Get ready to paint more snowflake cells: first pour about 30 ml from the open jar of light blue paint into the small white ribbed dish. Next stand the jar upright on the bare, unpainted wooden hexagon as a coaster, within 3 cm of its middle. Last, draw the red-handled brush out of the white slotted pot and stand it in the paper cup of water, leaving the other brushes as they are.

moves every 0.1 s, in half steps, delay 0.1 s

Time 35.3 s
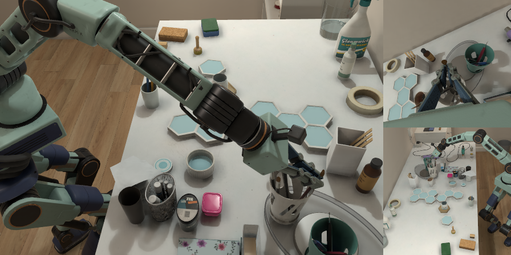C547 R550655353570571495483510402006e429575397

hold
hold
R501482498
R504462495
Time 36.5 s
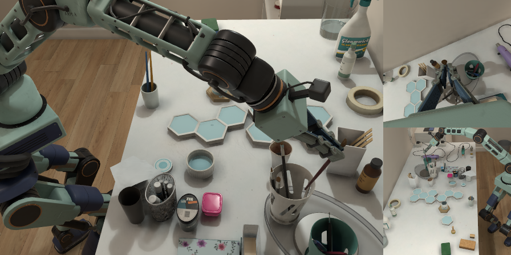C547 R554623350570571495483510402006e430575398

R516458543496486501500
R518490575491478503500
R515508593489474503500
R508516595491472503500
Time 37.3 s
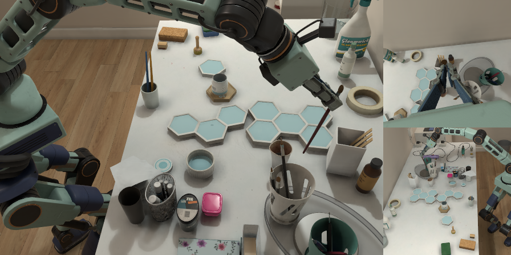C547 R557622380566575508516497401006e429569409

R474544576492476504500
R474542569492478504500
R479534554492482504500
R486522538495488503500
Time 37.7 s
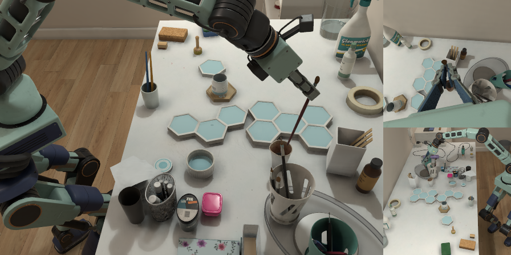C547 R552631396562577514532491406006e425564413

R492510518
hold
hold
hold
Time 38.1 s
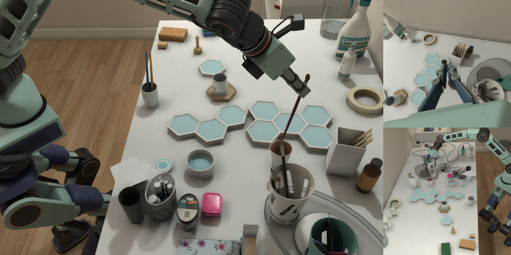C547 R550633400561578516536490407006e425564414

hold
hold
hold
hold
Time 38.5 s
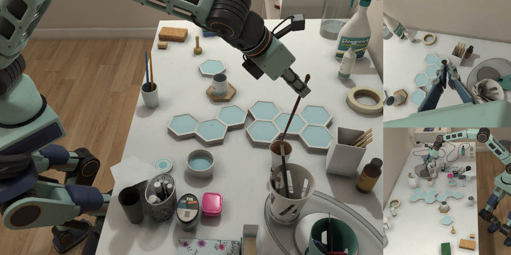C547 R550633400561578516536490407006e425564414

hold
R500518500
R498538499
R499556497
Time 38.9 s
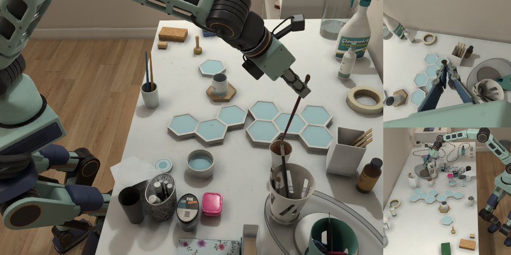C547 R550636400561578515536490407006e425564414

R499566497
R498572499
R496568499
R497554497
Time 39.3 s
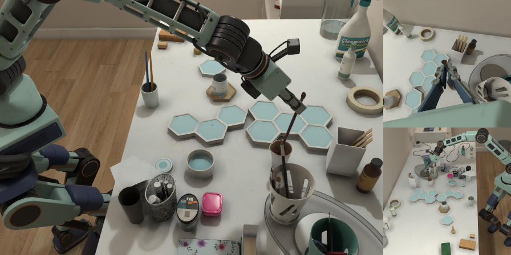C547 R550650399561578515536490407006e428567411

R498540499
R500528500
R500522500
R500514500
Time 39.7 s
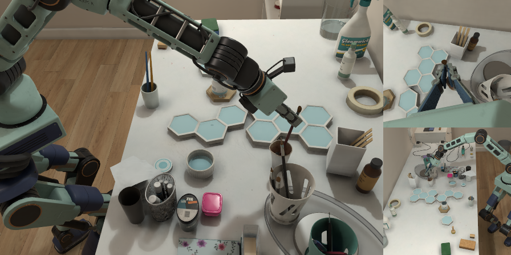C547 R549658399561578515536490407006e429569410

hold
hold
hold
R500500500500500500534
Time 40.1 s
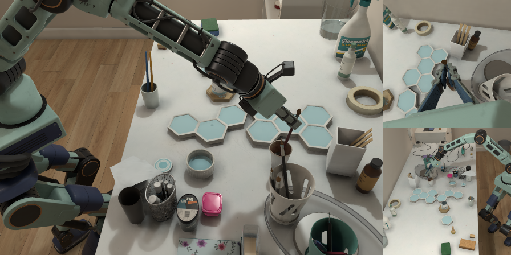C547 R549660399561578516536490407006e429570410

hold
hold
hold
hold
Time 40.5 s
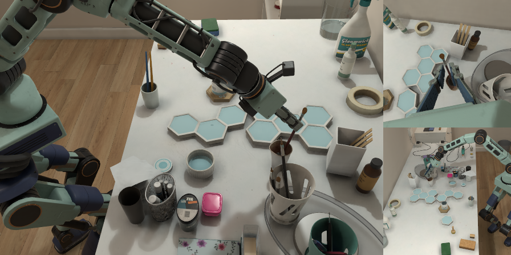C547 R549660399561578516536491407030e429570410

hold
R496494499
R489484496
R477468493500500500506e475476494
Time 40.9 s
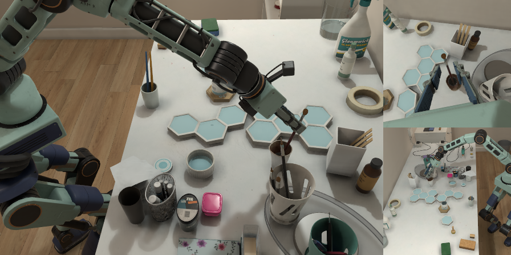C547 R549659399561578516536490407040e428568410

R467456492
R463444490500500500509
R459442491
R459442489499498502503
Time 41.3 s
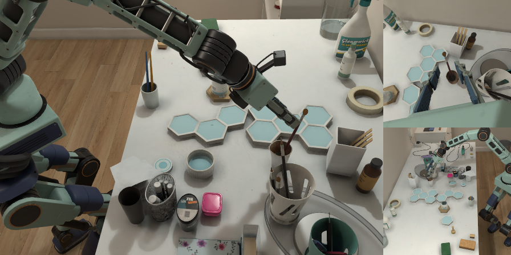C547 R542648397561577515536490407050e419560410

R461444490
R467454492
R477466495
R487482496
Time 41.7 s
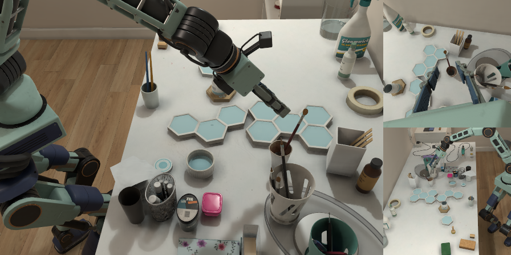C547 R534637395561578515536490407053e412555412

hold
R500500500502500501503
hold
hold
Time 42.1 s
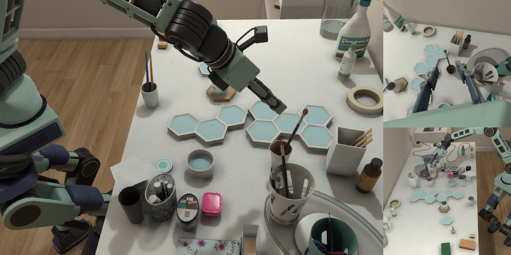C547 R533636395561578516536491407056e411554411

hold
hold
hold
hold
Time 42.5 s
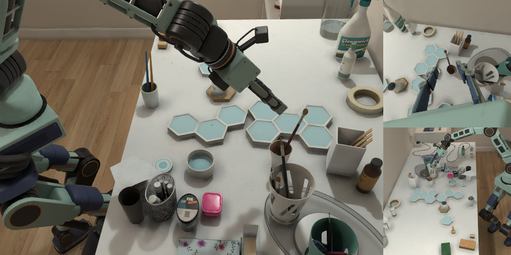C547 R533636395561578516536491407056e411554411

hold
hold
hold
hold
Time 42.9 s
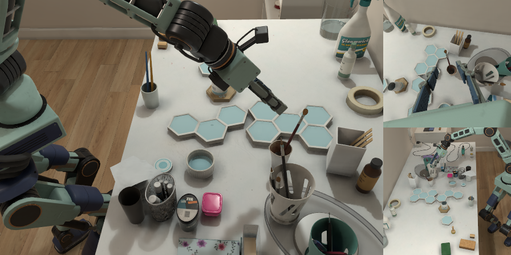C547 R533636395561578516536491407056e411554411

hold
hold
hold
hold
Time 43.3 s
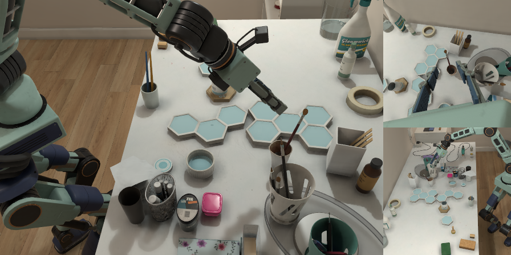C547 R533636395561578516536491407056e411554411

hold
hold
hold
hold
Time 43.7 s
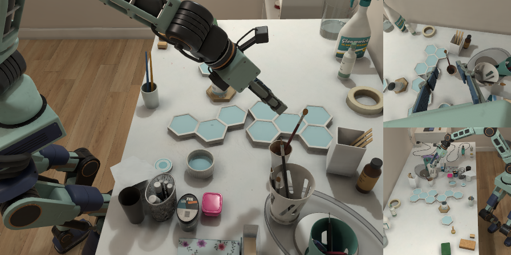C547 R533636395561578516536491407056e411554411

done
